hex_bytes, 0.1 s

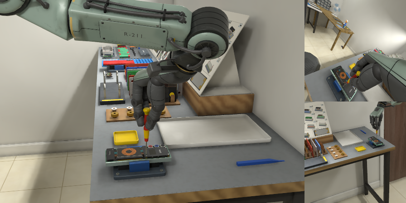R -10 289 650, -9 99 9, -54 -13 83, 1, tips 22 45 148, 31 66 150, 8 63 149, -14 51 70. Base. Camera 425, 0 35 94, 100 0 0

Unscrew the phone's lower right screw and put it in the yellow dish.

800800800800800800FFF800800800800800800800800800800800800800800800
